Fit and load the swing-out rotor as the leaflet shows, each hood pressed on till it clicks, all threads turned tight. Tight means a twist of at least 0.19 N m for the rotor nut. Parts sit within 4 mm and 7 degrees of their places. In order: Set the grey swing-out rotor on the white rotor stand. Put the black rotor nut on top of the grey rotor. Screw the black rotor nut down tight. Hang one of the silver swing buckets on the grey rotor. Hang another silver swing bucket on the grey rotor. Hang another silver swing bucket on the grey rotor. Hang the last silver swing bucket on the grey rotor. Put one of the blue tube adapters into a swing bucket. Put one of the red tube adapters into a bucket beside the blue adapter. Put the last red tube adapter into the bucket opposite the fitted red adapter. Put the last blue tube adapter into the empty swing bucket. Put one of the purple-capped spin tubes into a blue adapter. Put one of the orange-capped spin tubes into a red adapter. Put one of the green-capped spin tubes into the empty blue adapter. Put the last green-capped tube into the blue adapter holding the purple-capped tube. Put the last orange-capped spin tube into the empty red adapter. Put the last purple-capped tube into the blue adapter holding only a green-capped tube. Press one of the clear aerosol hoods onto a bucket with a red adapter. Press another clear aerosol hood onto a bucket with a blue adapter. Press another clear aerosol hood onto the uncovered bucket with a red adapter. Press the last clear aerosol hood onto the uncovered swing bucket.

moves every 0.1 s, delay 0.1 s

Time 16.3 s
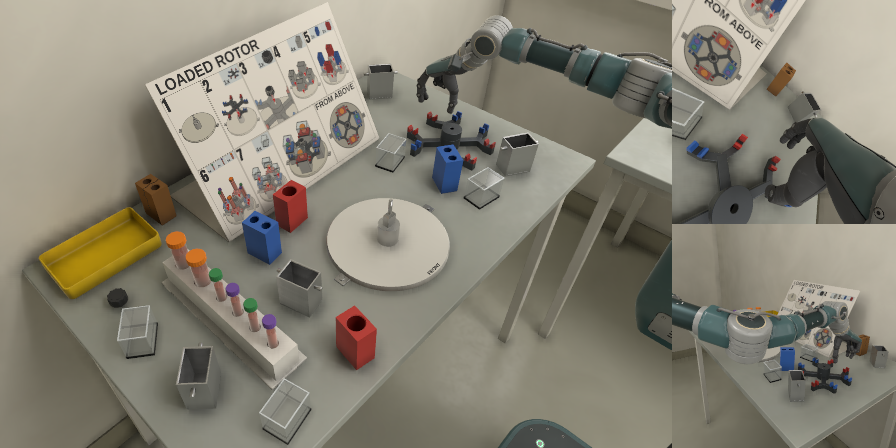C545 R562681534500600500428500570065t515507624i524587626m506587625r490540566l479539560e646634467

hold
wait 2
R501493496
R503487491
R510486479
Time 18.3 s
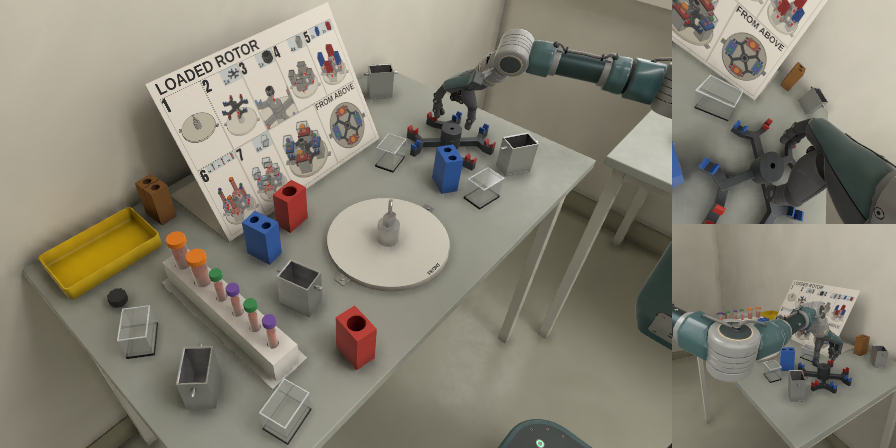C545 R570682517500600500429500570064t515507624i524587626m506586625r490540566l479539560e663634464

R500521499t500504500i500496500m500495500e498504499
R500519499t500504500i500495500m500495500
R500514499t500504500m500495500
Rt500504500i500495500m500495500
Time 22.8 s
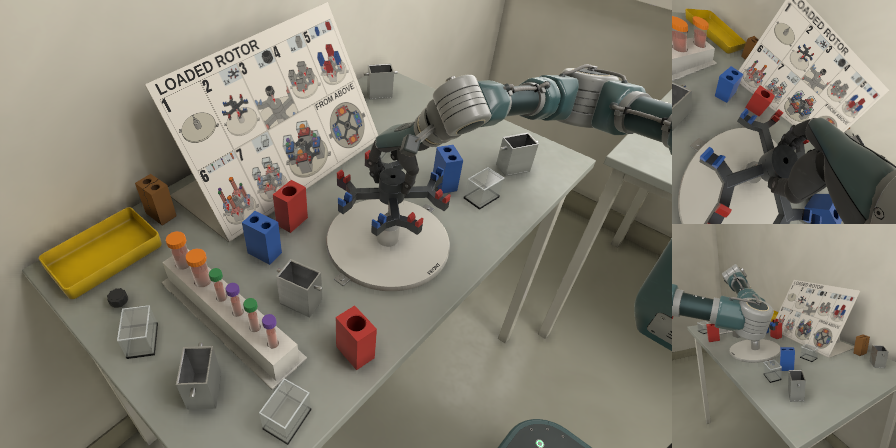C545 R525661436500600500426500567041t515518625i523574625m505573625r490542556l478542551e614633460

R500511498
R501514499
R501519499
R500522498
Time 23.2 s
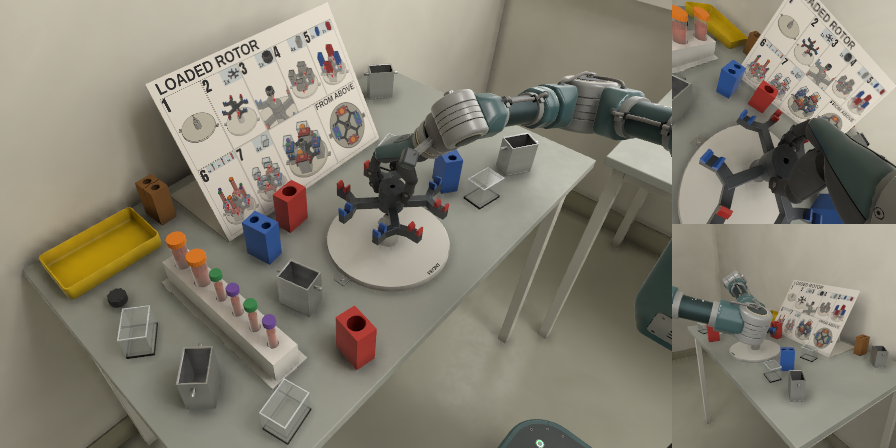C545 R525667436500600500426500567041t514518624i523574625m505574625r490543556l478542551e615636459

R500522498e505509499
R501521499e504507499
R501513500e503505499
R501505500e502503500
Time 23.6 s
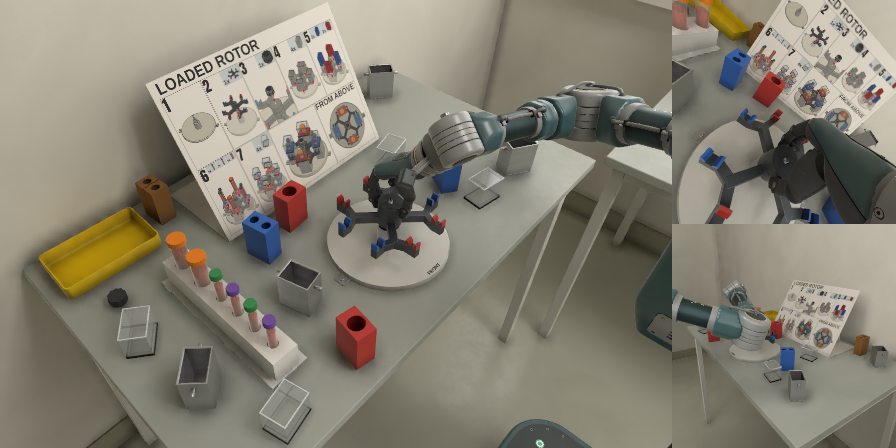C545 R525676435500600499426500567041t515518624i523574625m505573625r490543556l478542551e617641459

R501501500e501501500
hold
hold
R501499500t501529492i499485497m500486496
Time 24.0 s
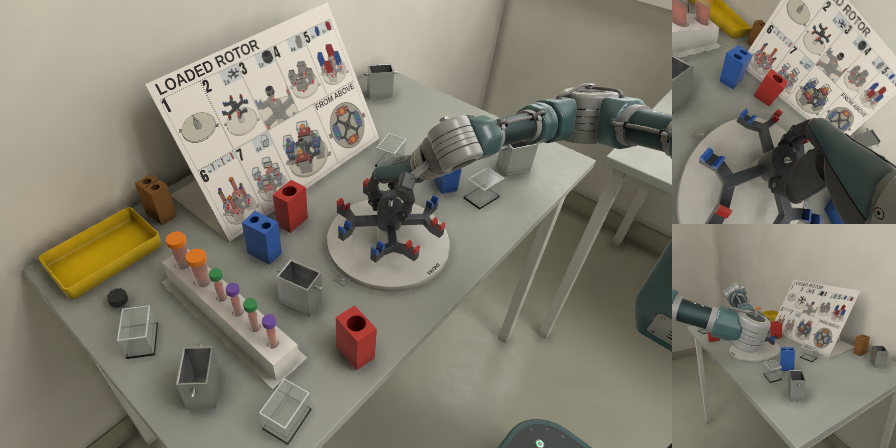C545 R525677435500600499426500567041t515518624i524574625m505573625r490543556l478542551e617642458

R501498500t500510499i500495499m500495499
R501497500t500499500i500501500m500501500
R501495500t500499500i499501500
R501488499t499499500i499502500m500502500
R500480499t500499500i500502500m500502500
R498466500t500494500i500505500m500506500r500499501l500499501
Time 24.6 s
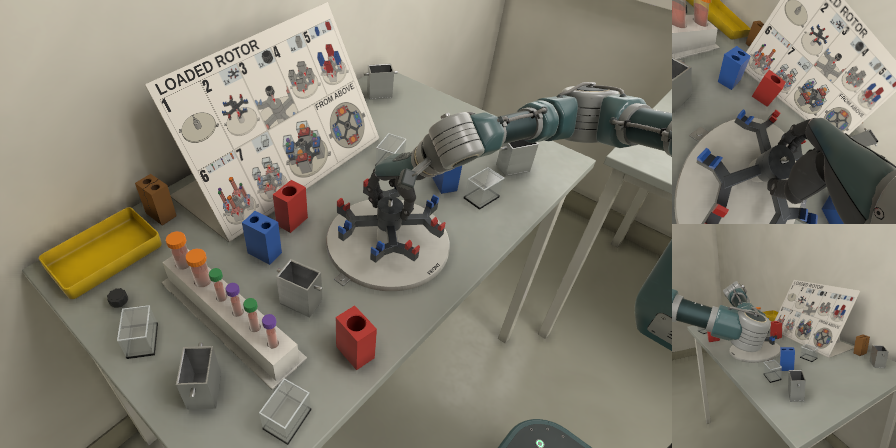C545 R526675436500600500426500567046t515515625i523576626m505575626r490543556l478542551e617641459

R496454503t500493500i500508500m500508500r501497503e491476505
R492454510t500496500i500505500m501506500r500498506l501498505e491473505
R488462519r500499504l501499504
R485477525t500501500r500500503l501499506
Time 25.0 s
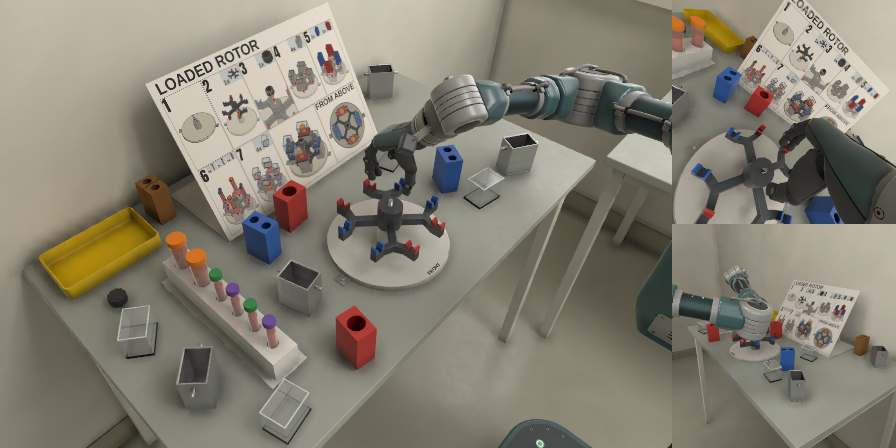C545 R524659438500600500426500567059t515509625i523583626m506582626r490540559l478540552e614632460

R484490526r500500502
R487499519r500500502l500499504
R493502509r500500502l500500502
R498502502r500500502
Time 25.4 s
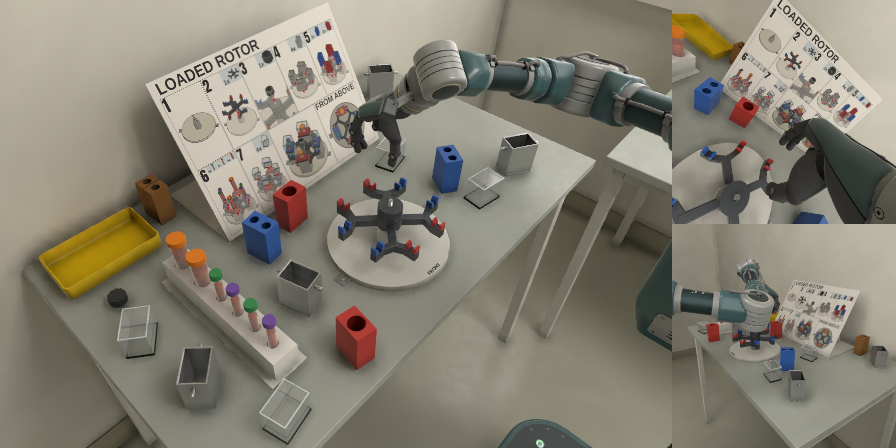C545 R518653448501600499426501567058t515510625i524583626m506583626r490540563l479539558e611628460

Rr500500502
R500500499r500500502
hold
hold
hold
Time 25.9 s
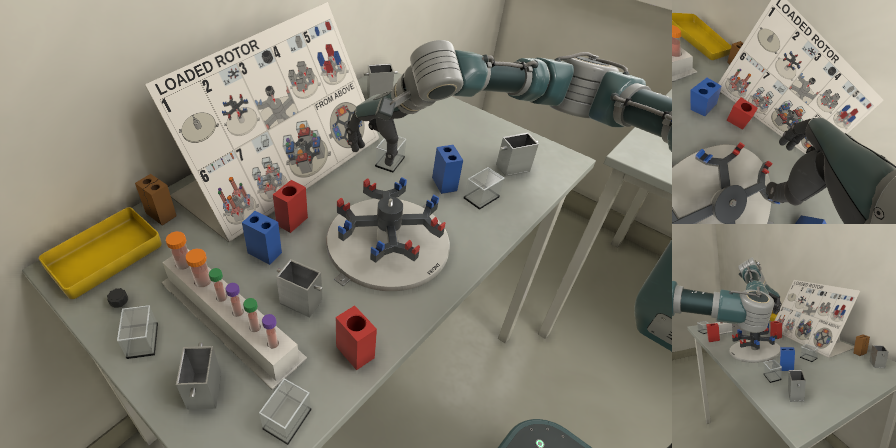C545 R517653449500600500426500567058t515510625i524583626m506583626r490540566l478539560e611628460

B501502501
B505509505
B510519510
B515530516
B519540521
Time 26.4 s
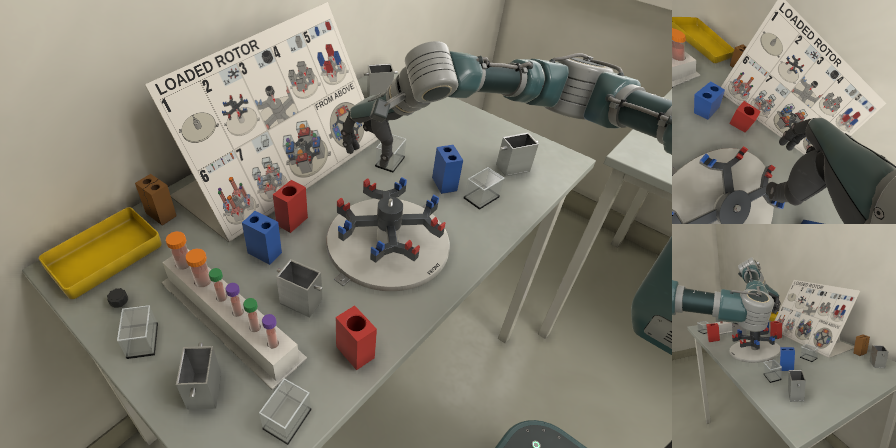C545 R512653447500600499425500566058t515510625i524583626m506583626r490540566l478539560e606628459

B523548525
B525553528
B527557530
B528560532
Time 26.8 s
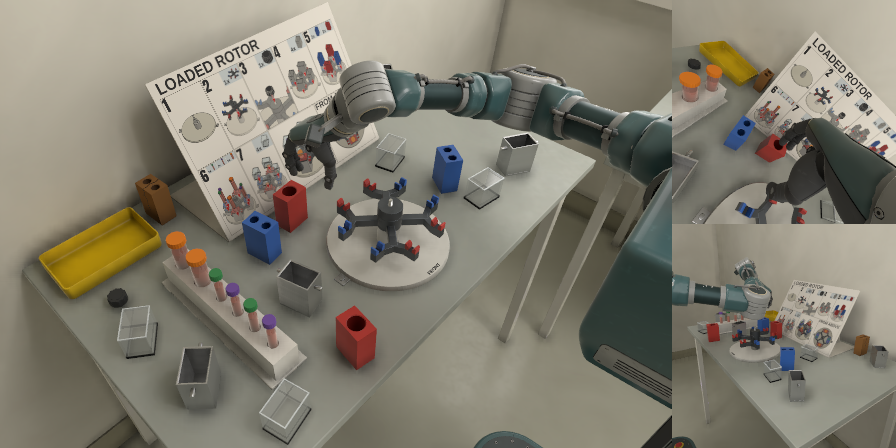C545 R484654431500600500421500561058t515510625i524583626m506583626r490540566l478539560e578628449

B529562532
B529561532
B527557530
B525552528
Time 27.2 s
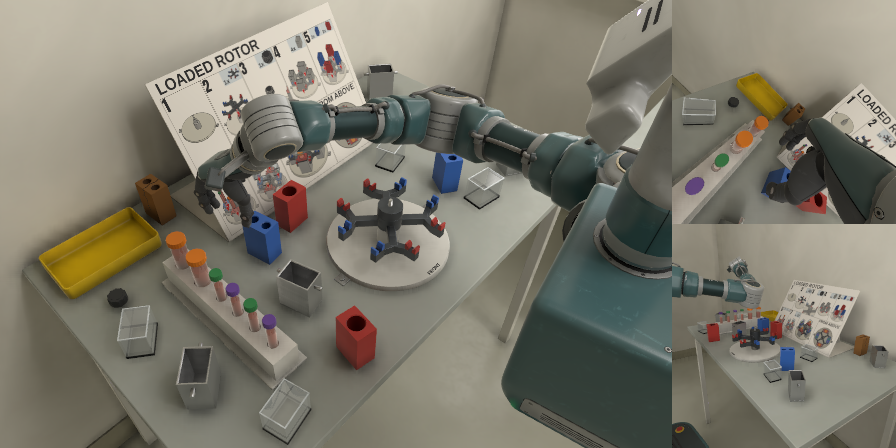C545 R450654406500600500415500553058t515510625i524583626m506583626r490540566l478539560e541628434

B522547525
B519539521
B515530516
B510520511
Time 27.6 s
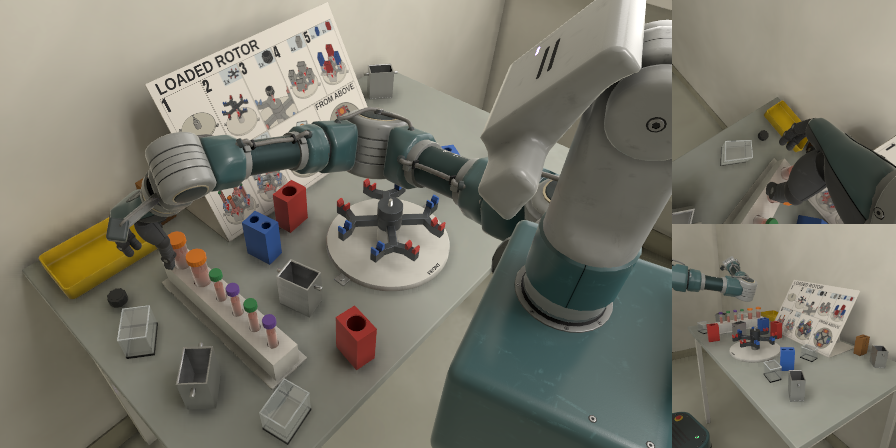C545 R425653385500600500411501547058t515510625i524583626m506583626r490540566l478539560e514628419

B505511505
hold
hold
hold
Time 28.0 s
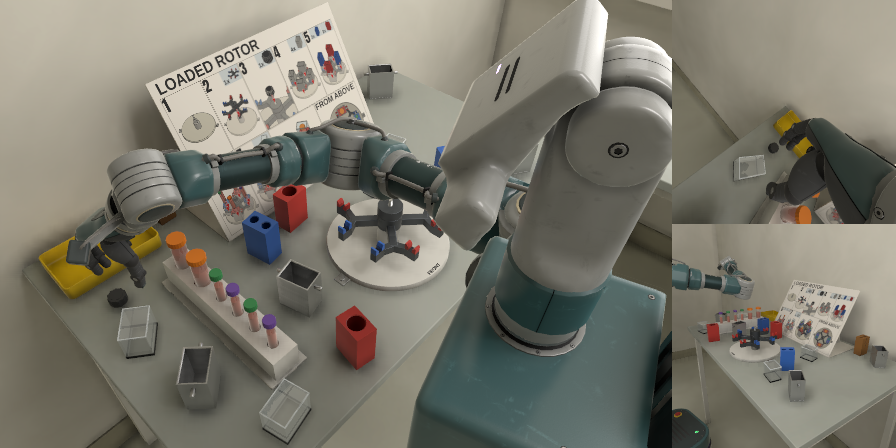C545 R418653378500600500411500545058t515510625i524583626m506583626r490540566l478539560e506628415

hold
hold
hold
hold
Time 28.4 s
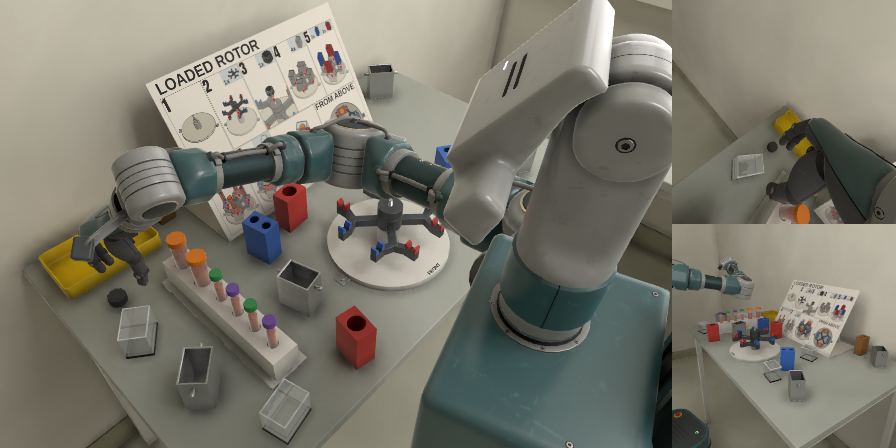C545 R418653379500600500411500545058t515510625i524583626m506583626r490540566l478539560e506628415

hold
R500499500t500499500m500499500
R496499503t500504500i500496500m500496500
R490498509501499500500
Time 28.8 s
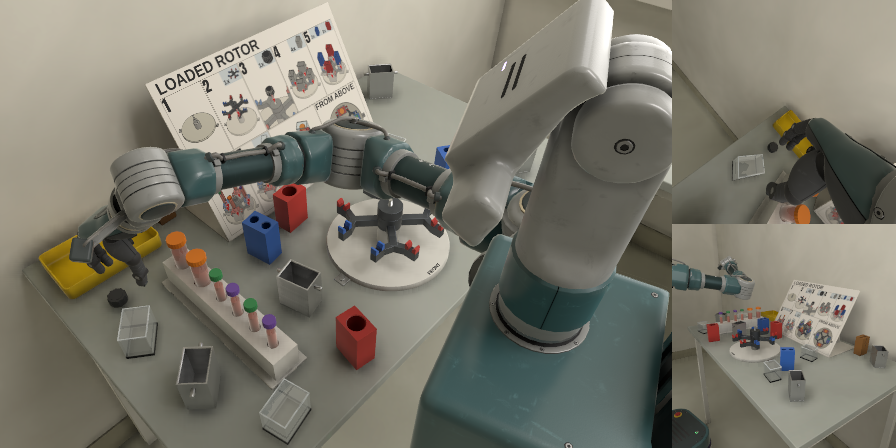C545 R418653379500600500411500545058t515510625i524583626m506583626r490540566l478539560e506628415

R479499520501497501500
R470503530500495501500t500504499i500498499m500497499
R467515534500494500500t500501500i500500499m500500499
R468528531500493500500
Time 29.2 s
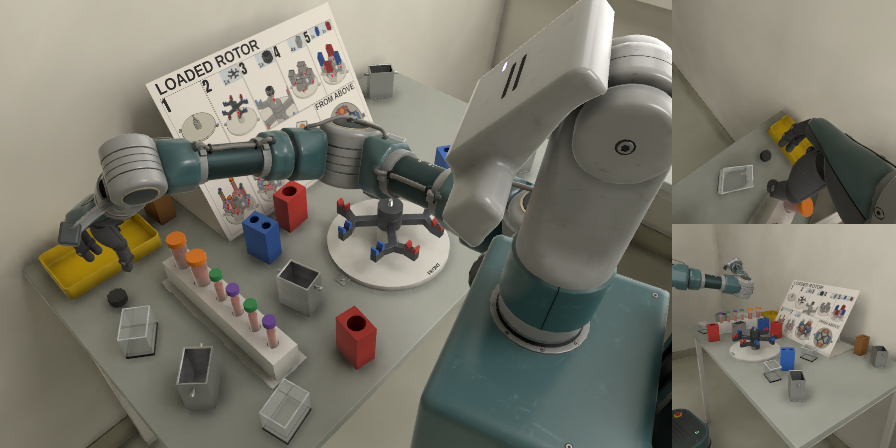C545 R410654387500600500409500541050t515514625i524579625m506579625r490540566l478539560e505627414

R475544524500492501500t500499500i500501500m500501500
R483554517500492501500e499520493
R491555510501493501500e500521493
R496547504501495501500e501520493
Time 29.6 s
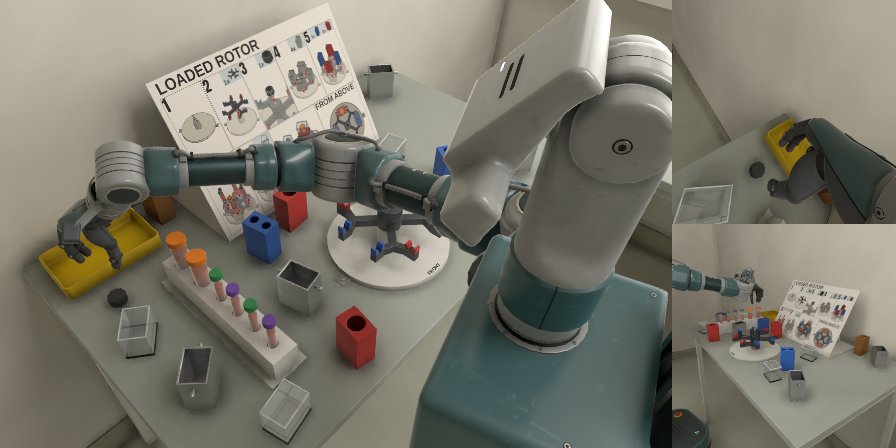C545 R399670398501600500405501531050t515515624i524580625m506579625r490540566l478539560e503633411

R499535500500497501500e502515495
R500523499
R501511499
R501503499
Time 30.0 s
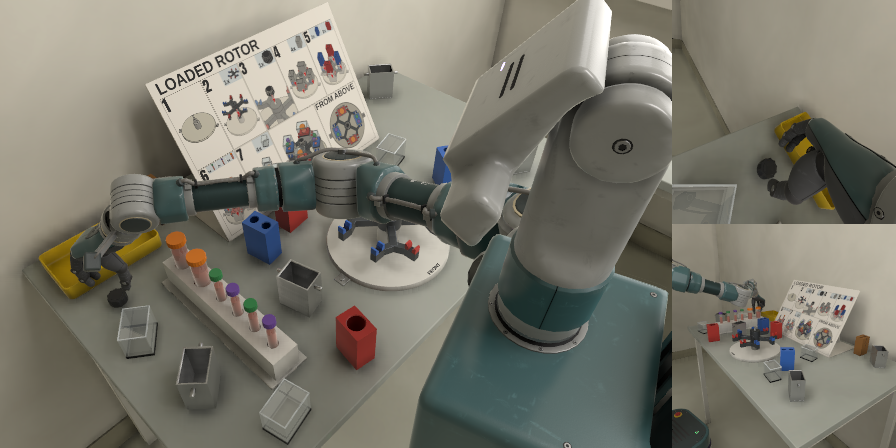C545 R397686400500600500403500526050t515515624i524580625m506579625r490540566l478539560e504639409

hold
hold
hold
R501504498t500505500i500496500m500496500
R502509497
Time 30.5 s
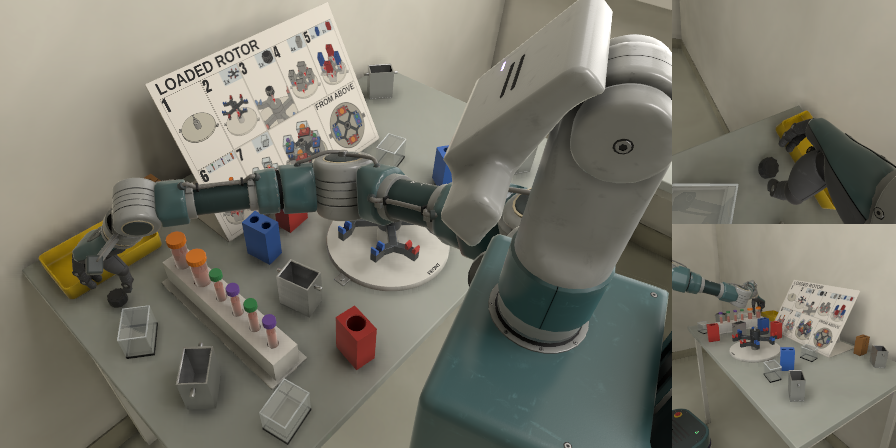C545 R397687400500600500403500526050t515515624i524579625m506579625r490540566l478539560e504639409

R502515497t500505500i500496500m500496500
R501517498t500504500i500496500m500496500
R501515499t500504500i500496500m500496500
R501511499t500504500i500496500m500496500
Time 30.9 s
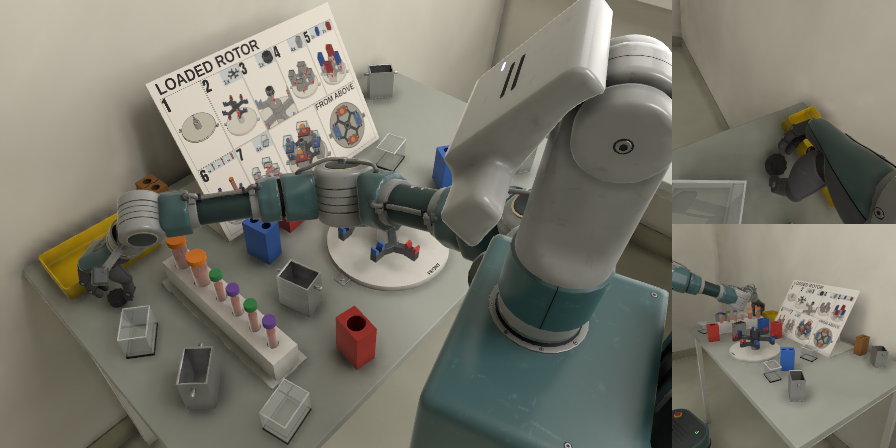C545 R398694400500600500403500526039t515520624i524574625m506574625r490540566l478539560e504642408

R501505499t500504500i500496500m500496500
Rt500504500i500496500m500496500
Rt500504500i500496500m500496500
Rt500499500i500501500m500496500
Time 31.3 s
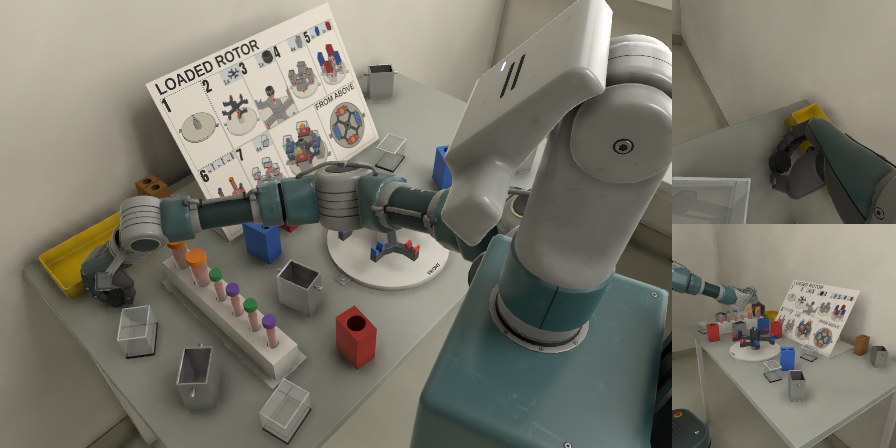C545 R398696400500600500403500526030t515524625i524570625m506569625r490540566l478539560e505643407

R500498498t500505499i500499500m500499500
R501490498500499500500t501513497i499495499m500496498r500501498l501500498
R502480499500497500500t502520494i499492498m500493497r500500497
R505465501501494500500t501515496i499493498m500494497l501500497
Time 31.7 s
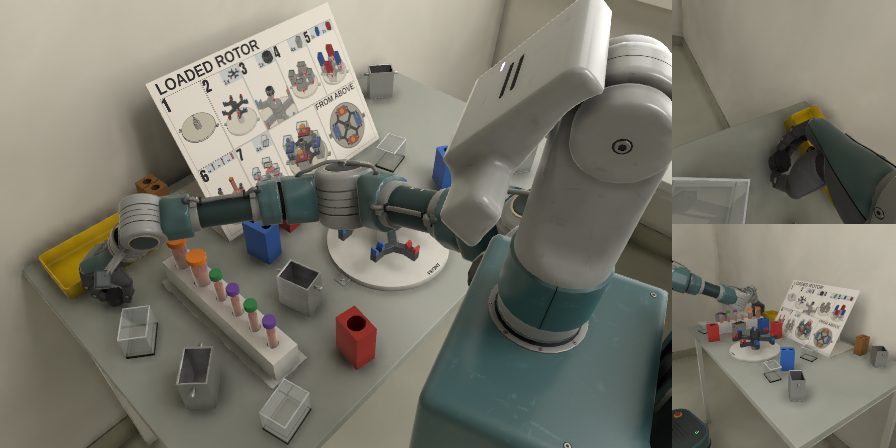C545 R398693399500600500403500525028t515526624i524569625m506568625r490541565l479539559e505643407

R509454502500489500500i499492499m499492498r500500497
R519447504500484499500t501515496i499491498m499492497r500500497l501500498e514477522
R529448506500480499500t501516496m500491497r500500497l500500498
R537453509500477500500t501518495i499490498m500490497r500500497l500500498
